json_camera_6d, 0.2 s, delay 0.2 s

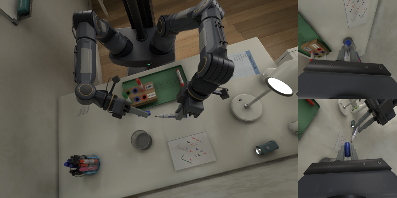R -18 58 601, 91 34 23, 22 6 -97, 16. L 111 57 574, -27 60 75, -9 76 -64, 15. Base. Camera 774, -17 -35 -92
{"right": {"position": [-0.018, 0.058, 0.601], "rotation": [0.346, -0.938, 0.019, 0.218, 0.061, -0.974], "gripper": 0.016}, "left": {"position": [0.111, 0.057, 0.574], "rotation": [0.958, 0.239, 0.156, -0.086, 0.763, -0.640], "gripper": 0.015}, "base": [0.000, 0.000, 0.000]}

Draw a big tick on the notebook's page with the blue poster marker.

{"right": {"position": [0.013, 0.056, 0.618], "rotation": [0.301, -0.911, 0.283, 0.433, -0.134, -0.891], "gripper": 0.000}, "left": {"position": [0.116, 0.073, 0.579], "rotation": [0.934, 0.336, -0.121, -0.319, 0.635, -0.704], "gripper": 0.000}, "base": [0.000, 0.000, 0.000]}
